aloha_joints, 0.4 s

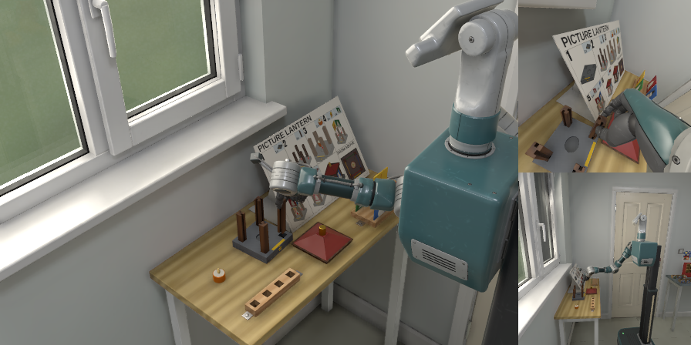R joints 31 16 -36 84 -12 -100 118, 607 -185 151, 35 3 -94, 5 -100 -1, 6, tips 15 31 124, 16 60 125, 6 45 62, -10 42 56, -22 42 51. Torso joints 825. Base. Camera -240 871 1192, 54 -62 -57, -77 -64 -5
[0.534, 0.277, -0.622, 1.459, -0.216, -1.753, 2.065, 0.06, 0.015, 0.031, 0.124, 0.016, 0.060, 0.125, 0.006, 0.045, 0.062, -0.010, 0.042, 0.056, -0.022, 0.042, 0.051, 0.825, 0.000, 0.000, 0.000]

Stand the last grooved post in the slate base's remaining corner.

[0.540, 0.275, -0.632, 1.414, -0.210, -1.733, 2.100, 0.00, 0.017, 0.042, 0.121, 0.018, 0.051, 0.122, 0.006, 0.045, 0.062, -0.010, 0.043, 0.056, -0.022, 0.042, 0.051, 0.826, 0.000, 0.000, 0.000]
